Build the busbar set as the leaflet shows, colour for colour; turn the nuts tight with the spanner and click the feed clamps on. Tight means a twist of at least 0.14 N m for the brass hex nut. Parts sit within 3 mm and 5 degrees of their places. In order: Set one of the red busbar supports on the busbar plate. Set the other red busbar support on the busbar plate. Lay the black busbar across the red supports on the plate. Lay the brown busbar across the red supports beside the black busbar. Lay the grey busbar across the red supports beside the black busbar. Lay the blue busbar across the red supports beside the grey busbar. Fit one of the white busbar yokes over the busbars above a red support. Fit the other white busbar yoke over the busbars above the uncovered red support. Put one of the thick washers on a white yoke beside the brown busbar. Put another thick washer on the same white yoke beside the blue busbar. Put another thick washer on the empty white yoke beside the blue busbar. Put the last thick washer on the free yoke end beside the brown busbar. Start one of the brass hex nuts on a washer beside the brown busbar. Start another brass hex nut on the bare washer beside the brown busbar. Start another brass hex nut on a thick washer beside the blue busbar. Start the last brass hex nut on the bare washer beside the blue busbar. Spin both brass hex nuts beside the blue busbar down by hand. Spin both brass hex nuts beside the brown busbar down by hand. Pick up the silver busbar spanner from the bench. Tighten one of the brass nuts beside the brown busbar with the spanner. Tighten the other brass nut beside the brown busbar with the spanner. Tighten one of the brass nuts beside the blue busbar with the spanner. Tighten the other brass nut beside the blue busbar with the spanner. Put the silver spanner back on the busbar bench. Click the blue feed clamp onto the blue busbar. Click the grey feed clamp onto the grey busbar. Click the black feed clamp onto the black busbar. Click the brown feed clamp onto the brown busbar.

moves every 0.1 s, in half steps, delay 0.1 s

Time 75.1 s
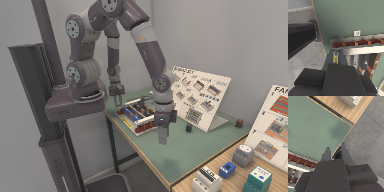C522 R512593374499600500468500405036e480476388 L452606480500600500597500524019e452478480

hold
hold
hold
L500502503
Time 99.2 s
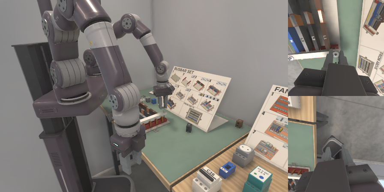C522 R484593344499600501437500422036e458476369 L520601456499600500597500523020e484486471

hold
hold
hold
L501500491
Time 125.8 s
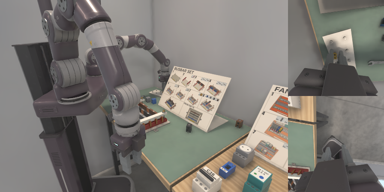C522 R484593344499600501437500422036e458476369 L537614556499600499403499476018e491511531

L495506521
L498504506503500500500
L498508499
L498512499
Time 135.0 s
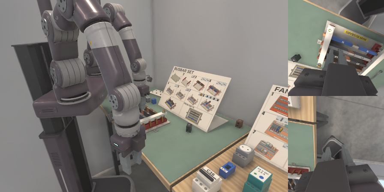C522 R484593344499600501437500422036e458476369 L494594453499600499427500568018e466474468

L542488609502464501500
L541488611503464500500
L542488612501464498500
L542488612501464498500
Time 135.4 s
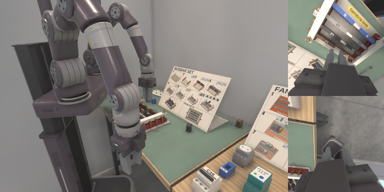C522 R484593344499600501437500422036e458476369 L502592474499600499413500549018e470472483

L542488609503466500500
L542488612503464500500
L541488611503464500500
L542488612503464500500
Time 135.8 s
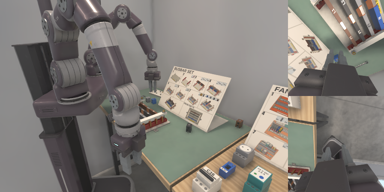C522 R484593344499600501437500422036e458476369 L512589497499600499403499524018e474473497

L542488609503464500500
L542488612503464500500
L542492612503464500500
L542502609503466500500
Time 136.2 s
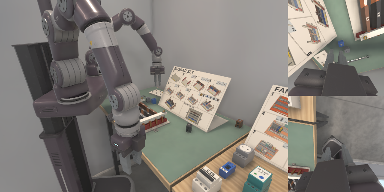C522 R484593344499600501437500422036e458476369 L522587521499600499400499497018e477477510

L539524603503468500500
L537548599501468498500
L535566592501470498500
L534574586503472500500
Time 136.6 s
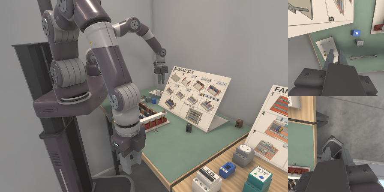C522 R484593344499600501437500422036e458476369 L530596542499600498404498473018e485491523

L530572578503474500500
L526570570501476498500
L519560553502482497500
L511546530502490497500
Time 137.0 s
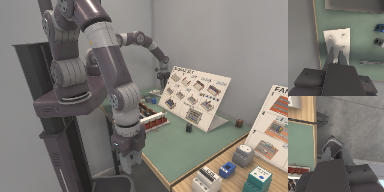C522 R484593344499600500437500422036e458476369 L536611557498600498410498457018e489510532

L503524512
hold
hold
hold
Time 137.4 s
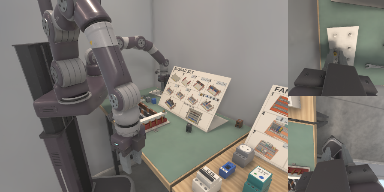C522 R484593344499600500437500422036e458476369 L537615559499600499410499456018e490513533

hold
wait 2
L500498497
hold
hold
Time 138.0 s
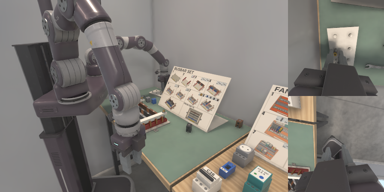C522 R484593344499600500437500422036e458476369 L537615558500600499410499456018e490513533

hold
L492502511500502500500
L486504522500506500500
L486506522500506500500
L490508517500506500500
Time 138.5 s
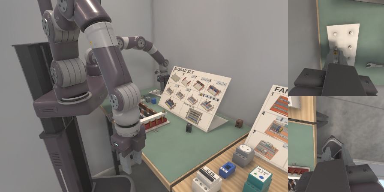C522 R484593344499600500437500422036e458476369 L536616561499600499409499458018e489514535

L494506508
L499502502
L498506499
L498512499
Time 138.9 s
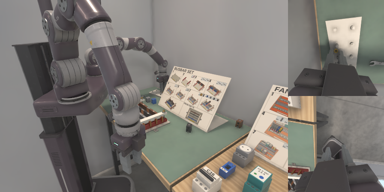C522 R484593344499600500437500422036e458476369 L535618563499600499408499460018e489516536

L497516500
L497514500
L498508499
L498502499500500500482
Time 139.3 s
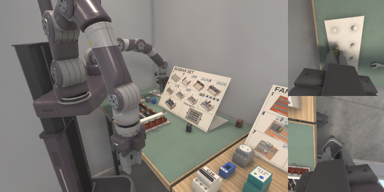C522 R484593344499600500437500422036e458476369 L535621563499600499408499460018e489518536

hold
hold
hold
L498496499
L498484499
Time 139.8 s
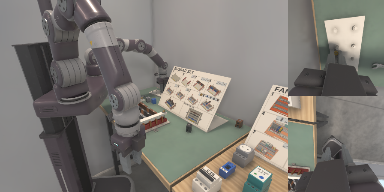C522 R484593344499600500437500422036e458476369 L535621563499600499408499460013e489518536

L495468496500496500500
L488452479500480500500
L477446456500460500500
L466454434500436500500
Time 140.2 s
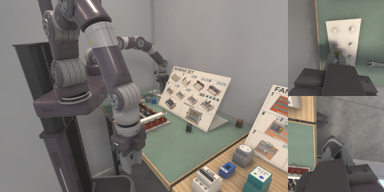C522 R484593344499600500437500422036e458476369 L533612559500600500416500446013e488507533

L458468415499418502500
L454474407499412502500
L454476407499410502500
L454476410499410502500
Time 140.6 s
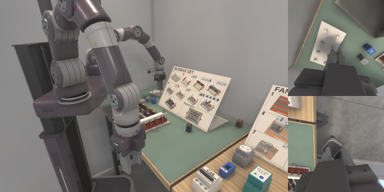C522 R484593344499600500437500422036e458476369 L524606542500600501457501410013e484492522

L454476407497410500500
L454476407497410500500
L452476409497410500500
L454478410497412500500
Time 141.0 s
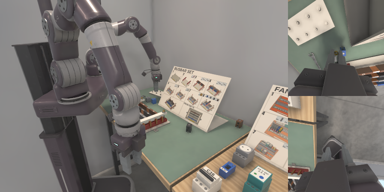C522 R484593344499600500437500422036e458476369 L513600520500600501532501405013e479482510

L457480417499418502500
L467484437499436502500
L476488455497456500500
L488494476497476500500
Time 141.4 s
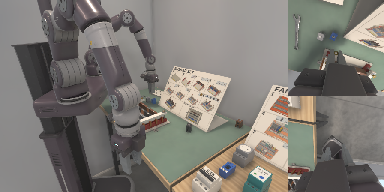C522 R484593344499600501437500422036e458476369 L507597506499600501571501429013e475477502

hold
hold
hold
hold
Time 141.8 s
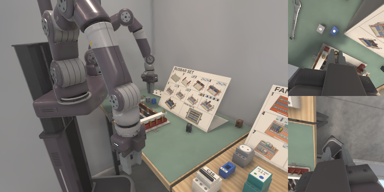C522 R484593344499600501437500422036e458476369 L506597504499600500576501434013e475477501

hold
hold
L498498503
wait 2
L497498500
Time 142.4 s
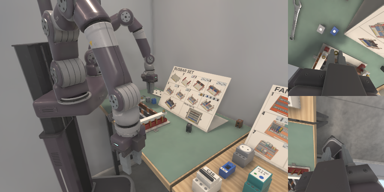C522 R484593344499600501437500422036e458476369 L506597504499600500575501434013e475476501

hold
B499498503
B496493513
B491485527
B486478541
